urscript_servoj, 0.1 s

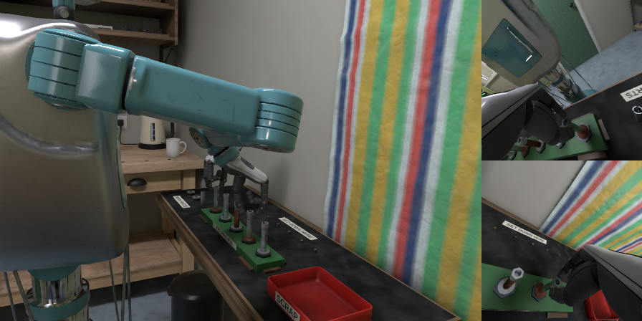R joints 82 18 -101 112 43 -102 122, 432 -67 117, 0 0 -100, 89 -45 0, 12, tips 15 28 124, 16 66 125, 6 44 74. L joints 77 27 -83 71 109 -101 -115, 431 159 115, 0 0 -100, 94 33 0, 13, tips 15 -27 125, 15 -67 126, 6 -44 74. Torso joints 379. Base. Camera 37 -815 422, 43 88 -21, 90 -43 4
servoj([1.4349, 0.3195, -1.7582, 1.9622, 0.7432, -1.7775, 2.1370]) # right
rq_move(222) # right
set_thumb([0.015, 0.028, 0.124]) # right
set_index([0.016, 0.066, 0.125]) # right
set_middle([0.006, 0.044, 0.074]) # right
servoj([1.3381, 0.4684, -1.4487, 1.2378, 1.9003, -1.7564, -2.0104]) # left
rq_move(220) # left
set_thumb([0.015, -0.027, 0.125]) # left
set_index([0.015, -0.067, 0.126]) # left
set_middle([0.006, -0.044, 0.074]) # left
set_torso([0.379])
set_base([0.000, 0.000, 0.0000])

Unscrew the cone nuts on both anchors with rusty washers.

servoj([1.4362, 0.3187, -1.7598, 1.9622, 0.7439, -1.7772, 2.1346]) # right
rq_move(224) # right
set_thumb([0.015, 0.030, 0.124]) # right
set_middle([0.006, 0.044, 0.075]) # right
servoj([1.3380, 0.4694, -1.4483, 1.2393, 1.9008, -1.7566, -2.0106]) # left
rq_move(224) # left
set_thumb([0.015, -0.029, 0.125]) # left
set_index([0.015, -0.064, 0.126]) # left
set_middle([0.006, -0.043, 0.074]) # left
